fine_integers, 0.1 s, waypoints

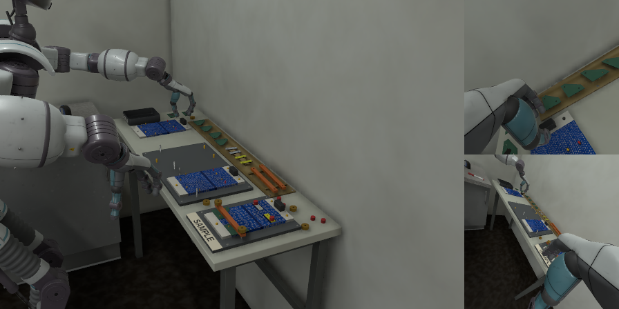R 297 -532 195, 0 0 -100, 83 56 0, 119, tips 21 -14 152, 30 130 154, 6 130 155. L 784 406 55, 0 0 -100, -100 -3 0, 38, tips 21 -29 153, 30 -87 154, 6 -87 155. Base. Camera 49 -1585 824, 41 81 -42, 90 -44 2
29704,-53194,19488,14668,27772,74,11900,2130,-1359,15191,2994,12961,15359,575,13028,15451,78411,40614,5496,22570,-21848,75,3760,2108,-2899,15293,2997,-8690,15437,611,-8709,15454,0,0,0

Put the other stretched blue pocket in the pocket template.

29750,-53114,19583,14667,27770,72,11900,2124,-1353,15192,2996,12954,15362,572,13022,15453,78411,40614,4496,22549,-21805,-49,3721,2131,-2962,15294,2994,-8696,15435,614,-8716,15450,27,-48,2
